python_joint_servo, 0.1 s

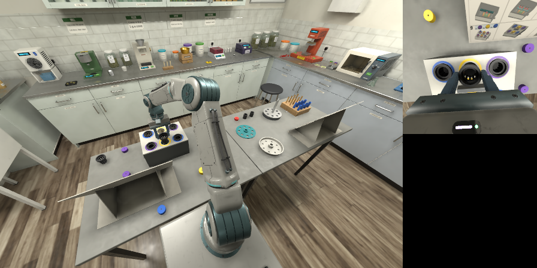R joints 12 42 32 85 -21 67 24, 602 84 1051, -14 0 -99, 1 100 0, 53. Torso joints 609. Base. Camera -3 116 1623, 64 -30 -71, -42 -91 0
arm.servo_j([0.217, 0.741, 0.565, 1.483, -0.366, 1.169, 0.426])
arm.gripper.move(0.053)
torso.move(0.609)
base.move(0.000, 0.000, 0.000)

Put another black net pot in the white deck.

arm.servo_j([0.209, 0.766, 0.551, 1.500, -0.377, 1.126, 0.433])
arm.gripper.move(0.047)
